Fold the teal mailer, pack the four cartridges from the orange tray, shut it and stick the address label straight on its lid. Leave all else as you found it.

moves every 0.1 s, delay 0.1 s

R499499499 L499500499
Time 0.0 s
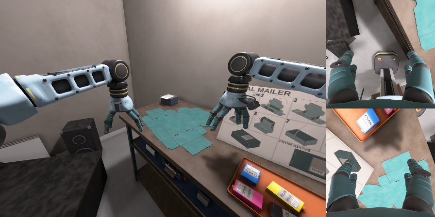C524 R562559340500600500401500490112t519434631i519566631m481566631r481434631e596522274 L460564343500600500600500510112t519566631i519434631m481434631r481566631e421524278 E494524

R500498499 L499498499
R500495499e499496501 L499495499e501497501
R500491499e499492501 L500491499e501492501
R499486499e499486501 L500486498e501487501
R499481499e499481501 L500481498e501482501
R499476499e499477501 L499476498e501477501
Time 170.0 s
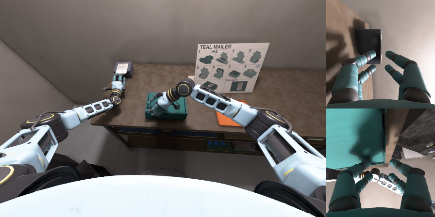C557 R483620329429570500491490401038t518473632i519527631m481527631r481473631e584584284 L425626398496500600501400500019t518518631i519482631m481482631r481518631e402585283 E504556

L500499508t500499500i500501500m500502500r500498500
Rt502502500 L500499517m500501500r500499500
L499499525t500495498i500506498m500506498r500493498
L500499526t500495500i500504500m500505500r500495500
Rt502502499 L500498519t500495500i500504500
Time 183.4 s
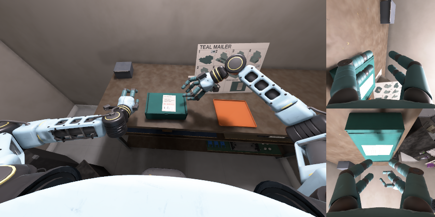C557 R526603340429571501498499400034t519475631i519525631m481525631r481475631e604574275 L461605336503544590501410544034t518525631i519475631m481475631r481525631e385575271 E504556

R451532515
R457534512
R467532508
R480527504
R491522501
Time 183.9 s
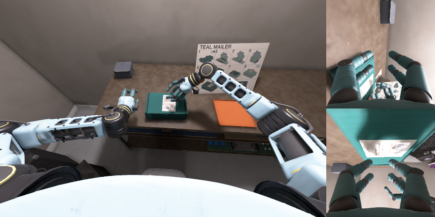C557 R508615347429571501499499400034t519475631i519525631m481525631r481475631e591579283 L461605336503544590501410544034t518525631i519475631m481475631r481525631e385575271 E504556

R498518499
R500514499
hold
hold
R500507499
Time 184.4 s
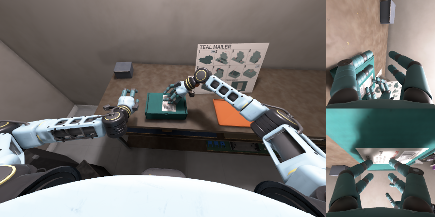C557 R505621348429570502498501400033t518475631i519525631m481525631r481475631e588581284 L461605337503544590501410544034t518525631i519475631m481475631r481525631e385575272 E504556

hold
Rt502499501
hold
R500503499
R500496499
R500491493
R500488484t502498501
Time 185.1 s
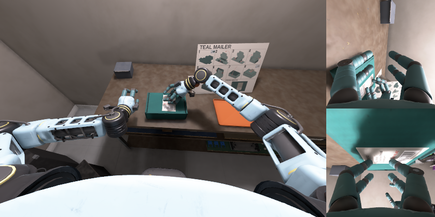C557 R505621348429571502498501400034t518475631i519525631m481525631r481475631e588581284 L461605337503544590501410544034t518525631i519475631m481475631r481525631e385575272 E504556

R500489475t501499500
R500494469t499500500e519499488
R500501472
R500507481
R500511489
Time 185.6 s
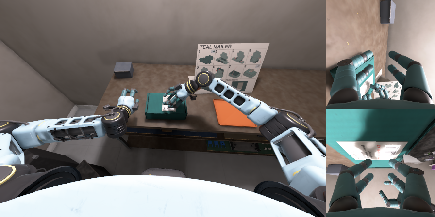C557 R505618339429571502498501400035t519474632i519525631m481525631r481475631e594581280 L461605337503544590501410544034t518525631i519475631m481475631r481525631e385575271 E504556

R500514495500500500500
R500512498
hold
R500507498t501500500
hold
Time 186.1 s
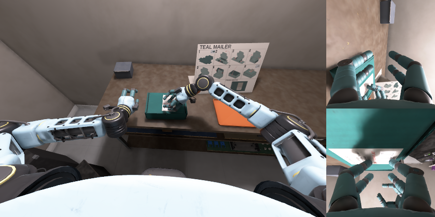C557 R505621338429571503497502400034t517475631i519525631m481525631r481475631e595582279 L461605337503544590501410544034t518525631i519475631m481475631r481525631e385575272 E504556

R500502499
R500493499t502501500
R508480498
R522463497
R539453495
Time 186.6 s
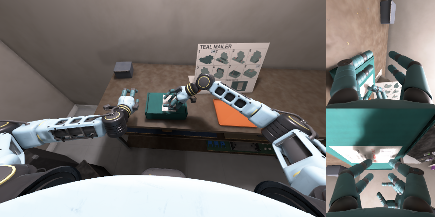C557 R506618337430571502497501400034t519475631i519525631m481525631r481475631e595581278 L461605337503544590501410544034t518525631i519475631m481475631r481525631e385575271 E504556

R552452493t499500500
R560457493e534477479
R565462493e533477476
R568468494e531478473
R571474494e528481472
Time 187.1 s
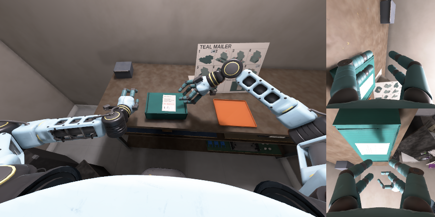C557 R526601335430571503497501400034t518475631i519525631m481525631r481475631e607573272 L461605337503544590501410544034t518525631i519475631m481475631r481525631e385575271 E504556

R561481494e521486476
R541488495e513491485
R520494497
hold
hold
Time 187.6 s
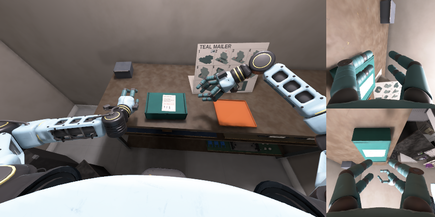C557 R544596333429571502497501400034t518475631i519525631m481525631r481475631e615568263 L461605337503544590501410544034t518525631i519475631m481475631r481525631e384575271 E504556

hold
hold
hold
hold
hold
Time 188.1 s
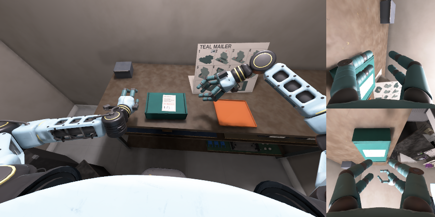C557 R545595333429571502498500400034t518475631i519525631m481525631r481475631e615568263 L461605337503544590501410544034t518525631i519475631m481475631r481525631e385575271 E504556

hold
hold
hold
hold
hold
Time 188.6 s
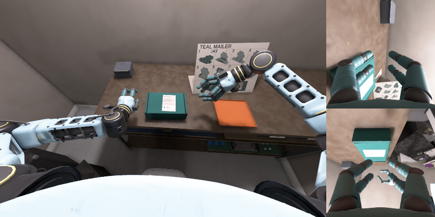C557 R545595333429571502498500400034t518475631i519525631m481525631r481475631e615568263 L461605337503544590501410544034t518525631i519475631m481475631r481525631e385575271 E504556

done
